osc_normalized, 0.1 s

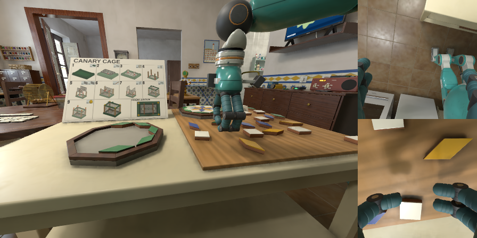R 442 -235 43, 1 1 -100, -95 31 0, 39, tips 0 -28 130, 12 27 131, -12 28 131. L 289 356 269, 0 -1 -100, 0 -100 1, 126, tips 0 75 145, 12 -74 147, -12 -74 147. Base. Head -19 16. Camera 181 -30 156, 91 -31 -27, -32 -95 0

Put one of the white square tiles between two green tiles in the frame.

[-0.006, -0.131, -0.003, 0.000, 0.000, 0.000, 0.39, 0.000, 0.000, 0.000, 0.000, 0.000, 0.000, 0.000, 0.000, 0.000, 0.000, 0.000, 0.000, 0.000, 0.000, 0.000, -1.00, 0.000, 0.000, 0.000, 0.000, 0.000, 0.000, 0.000, 0.000, 0.000, 0.000, 0.000, 0.000, 0.000, 0.000]
